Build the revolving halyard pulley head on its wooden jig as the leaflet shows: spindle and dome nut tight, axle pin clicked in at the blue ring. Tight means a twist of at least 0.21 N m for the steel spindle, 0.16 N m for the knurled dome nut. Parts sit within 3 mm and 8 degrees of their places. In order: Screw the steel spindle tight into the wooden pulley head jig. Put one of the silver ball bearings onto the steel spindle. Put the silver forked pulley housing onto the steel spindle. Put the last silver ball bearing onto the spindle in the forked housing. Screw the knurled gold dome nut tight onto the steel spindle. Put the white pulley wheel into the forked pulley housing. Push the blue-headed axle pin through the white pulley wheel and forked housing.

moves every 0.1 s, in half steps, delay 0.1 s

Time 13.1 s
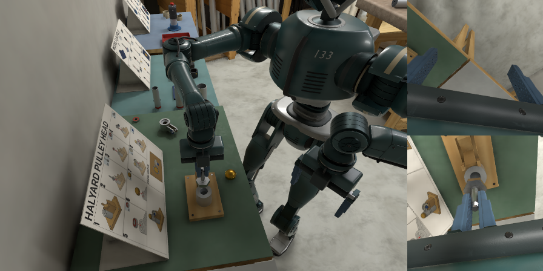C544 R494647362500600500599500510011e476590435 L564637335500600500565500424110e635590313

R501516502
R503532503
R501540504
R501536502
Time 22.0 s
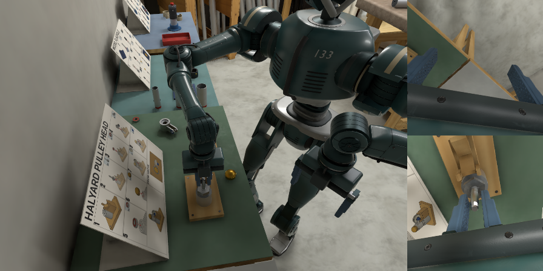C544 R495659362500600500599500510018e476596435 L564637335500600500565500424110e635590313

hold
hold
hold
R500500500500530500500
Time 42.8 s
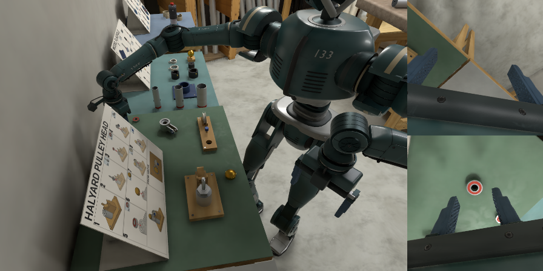C544 R411673446500600500423500563051e467601492 L564637335500600500565500424110e635590313

R503530503
R504542501
R504546501
R502542499
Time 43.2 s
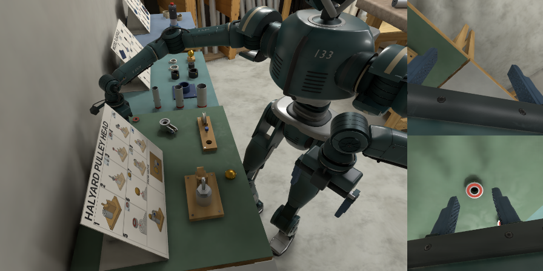C544 R411680446500600500423500564051e468604491 L564637335500600500565500424110e635590313

R500532500
R500518500
hold
hold
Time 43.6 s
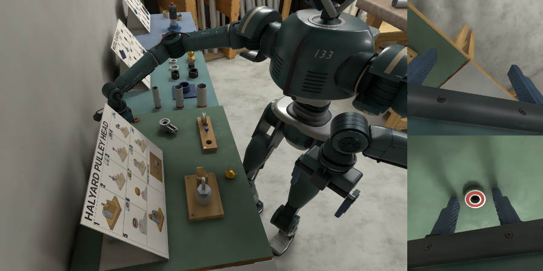C544 R411686446500600500423500563051e468606489 L564637335500600500565500424110e635590313

hold
R500500500500500500460
R500500500500500500460
R500500500500500500460
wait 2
R500500500500500500460
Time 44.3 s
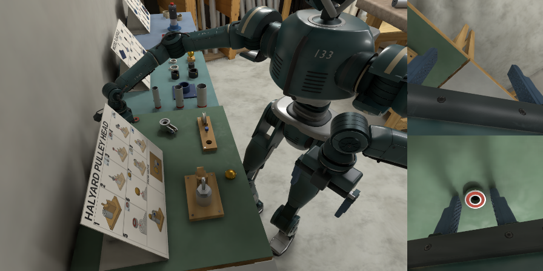C544 R411686446500600500423500563036e468606489 L564637335500600500565500424110e635590313

R500500500500500500464
hold
R500488500
R500468500
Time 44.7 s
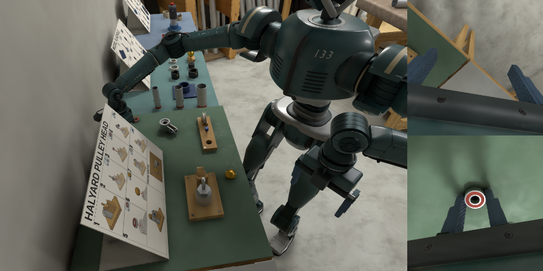C544 R411684446500600500423500563030e468606489 L564637335500600500565500424110e635590313

R513450502
R538442506500496500500
R568448512500494500500
R590462515500492500500
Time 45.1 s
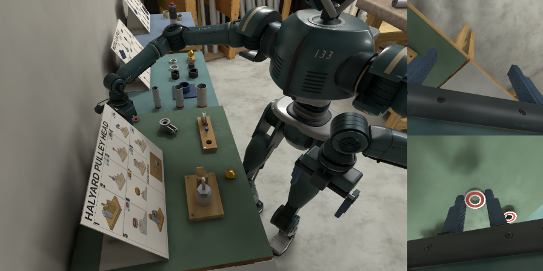C544 R422673448499600500421499561030e470600500 L564637335500600500565500424110e635590313

R603474515499492498500
R608476511499492498500
R607474503501490497500
R606472488501488497500
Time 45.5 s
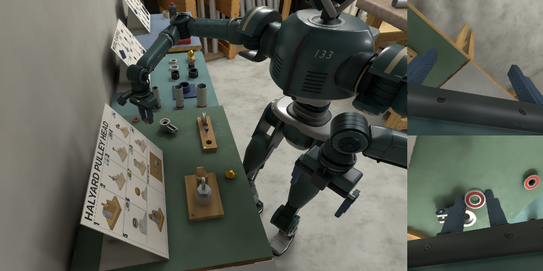C544 R442668450499600500417499556030e476597515 L564637335500600500565500424110e635590313

R597470468499488498500
R585468447499488498500
R572466428501488497500e473498454
R559468414501490497500e464498432
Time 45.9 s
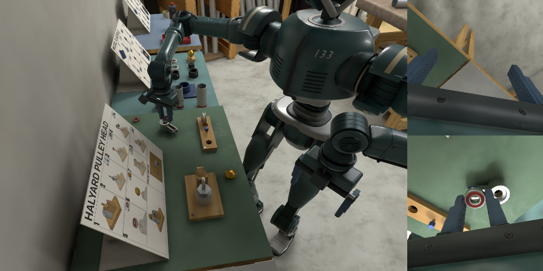C544 R462660437499600500412499548030e475596512 L564636335500600500565500424110e635589313

R543470405499490498500e462496420
R531470400500490500500e464498409
R525468396500490500500
R523470397500490500500
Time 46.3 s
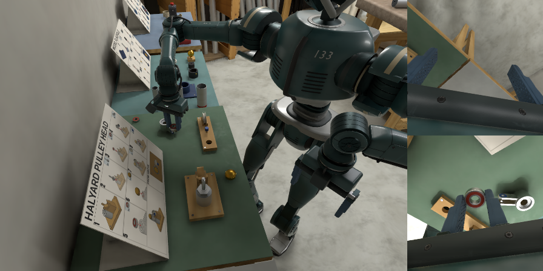C544 R469654415500600501409500541030e467595492 L564637335500600500565500424110e635590313

R521472397498492501500
R521472397498492501500
R523472397498490501500
R528474397500490500500
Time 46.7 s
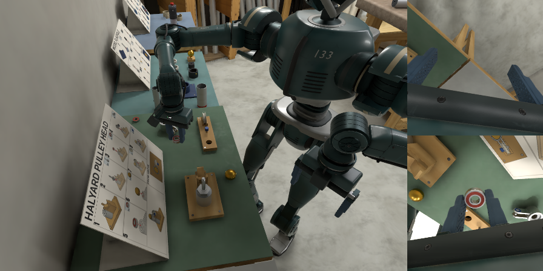C544 R474648396500600500406500535030e465594470 L564637335500600500565500424110e635590313

R537480398500490500500
R547488403498490501500
R557496408498490501500
R565504414498492501500
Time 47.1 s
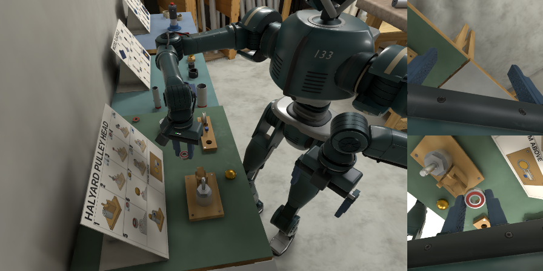C544 R484646374500600501404500528030e470593448 L564637335500600500565500424110e635590313

R562508430498492501500
R551508451
R530504471500498500500
R511502488500498500500
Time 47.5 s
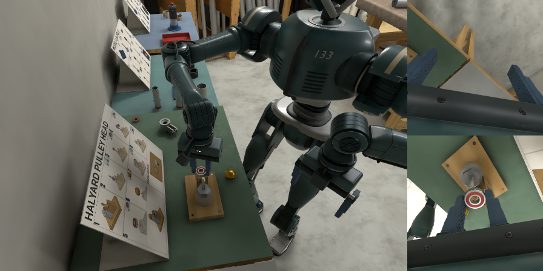C544 R495647362500600501403500524030e476594435 L564637335500600500565500424110e635590313

R501500497
hold
hold
R498512501
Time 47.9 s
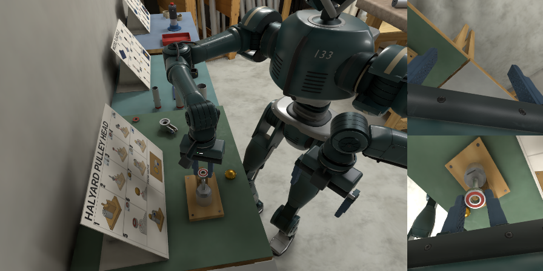C544 R495647362500600500403500524030e476594435 L564637335500600500565500424110e635590313

R499524503
R499528503
R500526500
R502526499
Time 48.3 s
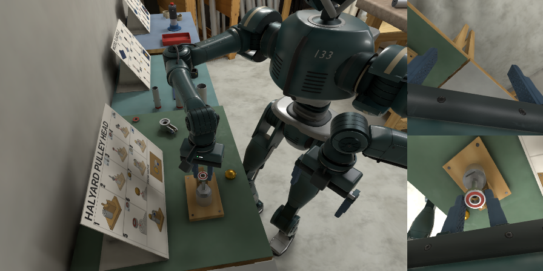C544 R494653363500600500403500524030e476597435 L564637335500600500565500424110e635590313

R502528499
R500538500
R500546500
R500538500
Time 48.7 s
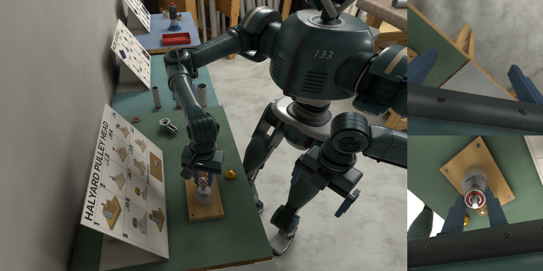C544 R495661363500600500403500524030e476601435 L564637335500600500565500424110e635590313

R500524500
R500514500
R500512500
R500508500
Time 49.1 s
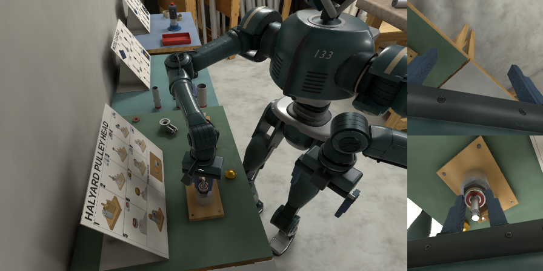C544 R495665363500600500403500524030e477603435 L564637335500600500565500424110e635590313

R500504500
hold
hold
R500500500500500500515
R500500500500500500509
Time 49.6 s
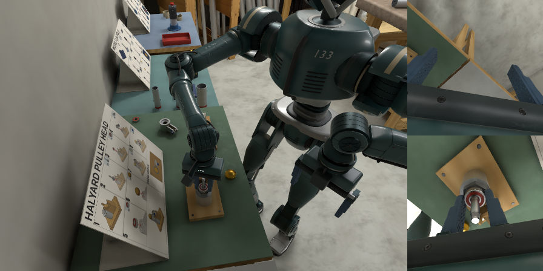C544 R495665363500600500403500524036e477603435 L564637335500600500565500424110e635590313

hold
hold
R500490500
R500472500
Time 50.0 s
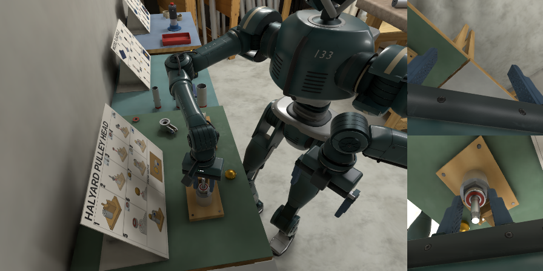C544 R495664363500600500403500524039e477603435 L564637335500600500565500424110e635590313

R498446501
R496420506
R488420525500496500500
R475446557500490500500e468466560
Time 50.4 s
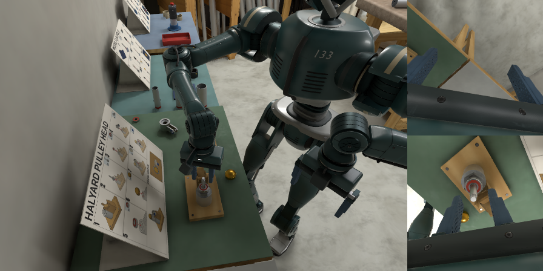C544 R493648367499600500402499522039e474596437 L564637335500600500565500424110e635590313

R463476583499486498526
R458498593501484497500
R459510595502484499500
R461516594502484499500
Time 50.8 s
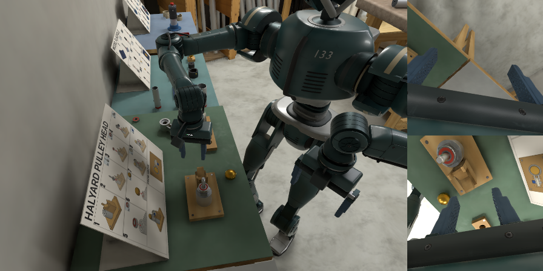C544 R485648384500600499401500512060e467594457 L564637335500600500565500424110e635590313

R460520592502484499500
R458522593500484500500
R458520593500484500500
R458520593502484499500
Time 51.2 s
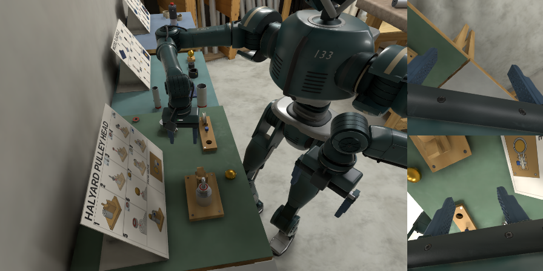C544 R475652407500600499400500498065e465595479 L564637335500600500565500424110e635590313

R460520592502484499500
R461520594500484500500
R458518593500484500500
R458518593500484500500
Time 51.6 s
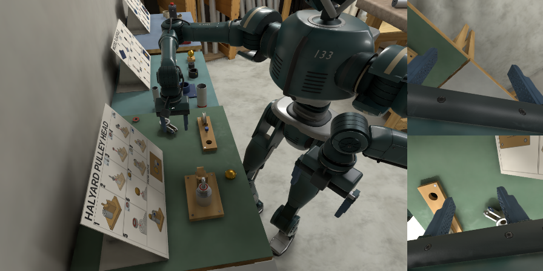C544 R466657427500600499401499486065e469596500 L564637335500600500565500424110e635590313

R460520592502484499500
R460522592502484499500
R459528590500484500500
R461534588500484500500
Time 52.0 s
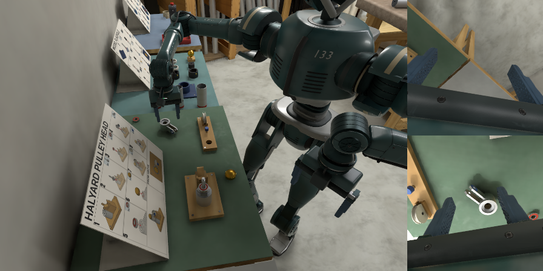C544 R457662447500600499403500474065e477595517 L564637335500600500565500424110e635590313

R467534575500486500500
R477528555500490500500
R488518532
R494508513502498499500
